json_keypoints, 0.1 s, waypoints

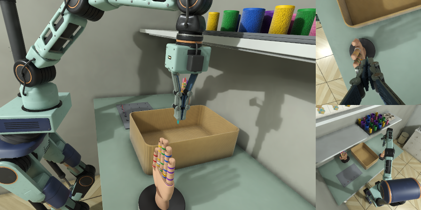R 531 -349 316, -1 0 -100, 99 17 -1, 1. Base. Camera 377 -792 531, 18 90 -39, 98 -17 6
{"arm": {"points": [531.7, -349.3, 435.8, 520.4, -350.7, 315.9, 541.0, -347.1, 315.7]}, "base": [0.0, 0.0, 0.000]}

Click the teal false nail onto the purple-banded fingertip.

{"arm": {"points": [494.1, -428.0, 400.2, 483.2, -430.8, 280.3, 503.9, -426.8, 280.2]}, "base": [-0.3, 0.1, 0.001]}
